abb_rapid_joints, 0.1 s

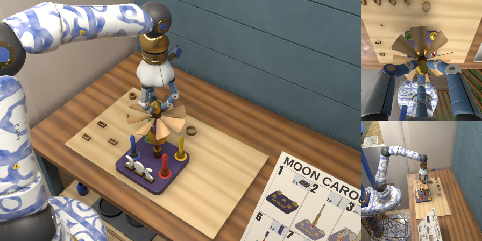R joints -54 24 -69 97 23 75 100, 482 11 244, -1 0 -100, -49 -87 0, 21, tips 0 -18 146, 17 10 146, -17 9 146. Torso joints 532. Camera -69 -437 921, 58 39 -72, 58 -81 3
MoveAbsJ [-54.4,24.0,-68.8,97.0,22.9,75.4,100.2], vmax, fine, tool0;
g_MoveTo 21.2;
Set_thumb [0.0,-17.9,146.4];
Set_index [16.6,9.7,145.9];
Set_middle [-16.7,8.7,145.9];
Set_torso [532.1];

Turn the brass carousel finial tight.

MoveAbsJ [-57.8,28.6,-76.4,96.8,28.0,77.5,124.2], vmax, fine, tool0;
g_MoveTo 6.2;
Set_thumb [0.0,-4.9,140.3];
Set_index [0.5,1.4,137.2];
Set_middle [-2.0,0.6,137.8];
